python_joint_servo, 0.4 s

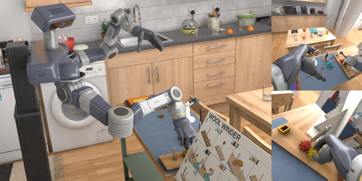R joints 58 79 -88 83 43 -100 106, 540 -432 58, 1 1 -100, 11 -99 -1, 15, tips 15 30 124, 24 59 126, 7 61 125, -10 43 56, -22 42 51. L joints 20 99 -44 90 73 -89 78, 523 -38 410, -2 -64 -77, -100 4 0, 96, tips 15 12 123, 21 -106 124, 4 -106 125, -13 -107 122, -28 -104 102. Torso joints 545. Base. Camera 25 -1522 782, 25 90 -35, 95 -29 -7
right.servo_j([1.004, 1.383, -1.538, 1.455, 0.758, -1.752, 1.856])
right.gripper.move(0.015)
right.move_thumb(0.015, 0.030, 0.124)
right.move_index(0.024, 0.059, 0.126)
right.move_middle(0.007, 0.061, 0.125)
right.move_ring(-0.010, 0.043, 0.056)
right.move_little(-0.022, 0.042, 0.051)
left.servo_j([0.341, 1.720, -0.767, 1.562, 1.273, -1.552, 1.355])
left.gripper.move(0.096)
left.move_thumb(0.015, 0.012, 0.123)
left.move_index(0.021, -0.106, 0.124)
left.move_middle(0.004, -0.106, 0.125)
left.move_ring(-0.013, -0.107, 0.122)
left.move_little(-0.028, -0.104, 0.102)
torso.move(0.545)
base.move(0.000, 0.000, 0.000)

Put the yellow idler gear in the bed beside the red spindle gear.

right.servo_j([0.962, 1.155, -1.265, 1.455, 0.447, -1.885, 1.660])
right.gripper.move(0.000)
right.move_thumb(0.017, 0.047, 0.118)
right.move_index(0.022, 0.050, 0.123)
right.move_middle(0.006, 0.052, 0.121)
right.move_little(-0.021, 0.041, 0.051)
left.servo_j([0.340, 1.723, -0.767, 1.560, 1.274, -1.553, 1.354])
